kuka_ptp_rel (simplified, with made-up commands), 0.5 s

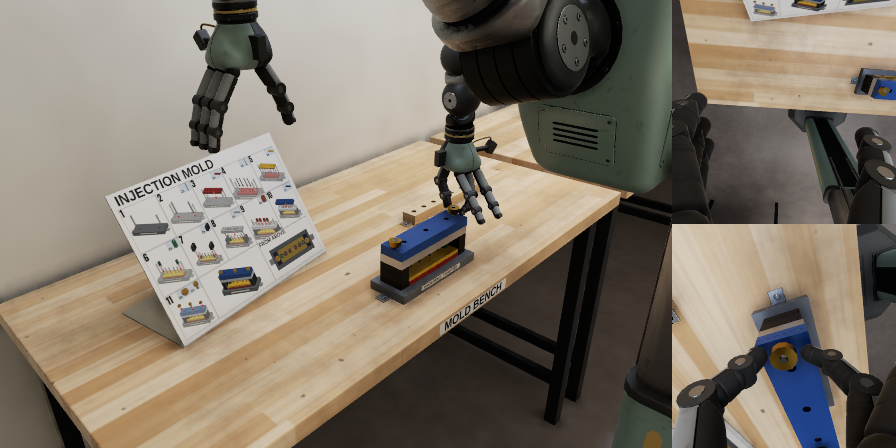R joints 99 30 -121 121 -63 -7 10, 405 -136 130, 0 0 -100, -97 23 0, 30, tips 0 -24 145, 23 103 129, 0 23 146, -23 103 129. L joints -16 136 23 119 -65 37 -126, 438 350 413, 0 0 -100, 0 -100 0, 126, tips 0 76 145, 23 -74 147, 0 -74 147, -23 -74 147. Torso joints 877. Base. Camera -247 810 655, 66 -60 -45, -69 -73 -4

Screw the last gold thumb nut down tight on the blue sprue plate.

R: PTP_REL {A1 3.06, A2 -2.05, A3 -3.99, A4 -0.13, A5 3.63, A6 1.40, A7 -59.09}
R: GRIP(29.3)
L: PTP_REL {A1 -0.06, A2 0.00, A3 0.03, A4 0.05, A5 0.04, A6 -0.06, A7 0.08}
